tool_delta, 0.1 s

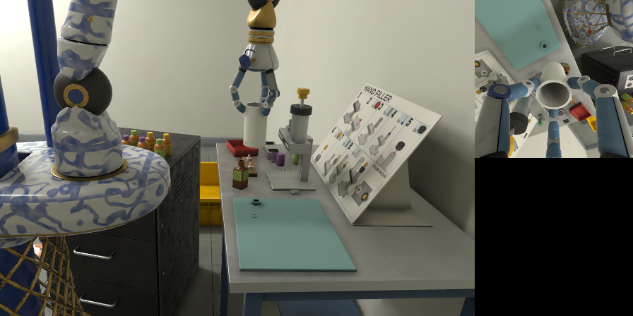R 56 199 892, 0 100 0, -60 0 80, 49, tips 0 -33 146, 29 16 146, -28 16 145. Base. Camera 1234, 2 35 94, 100 -5 0

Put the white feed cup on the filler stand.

R452529481499500460485t500516495i479488492m520489492 B500500500
